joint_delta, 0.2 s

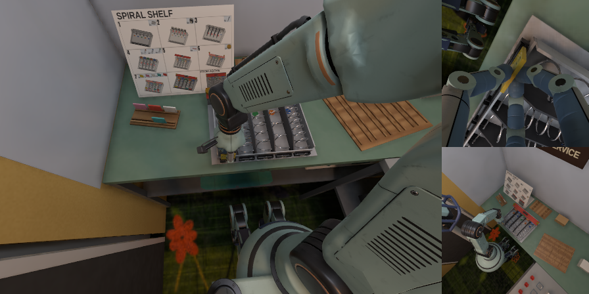R joints -28 4 130 -5 41 32, 265 160 69, -8 0 -100, 100 0 -8, 1, tips 0 -12 146, 6 4 146, -5 4 146. Torso joints 174. Base. Camera 39 204 602, 42 -4 -90, -9 -100 0

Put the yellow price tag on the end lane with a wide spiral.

R505516501506489491499t500513493i486491490m515490489 B500500500
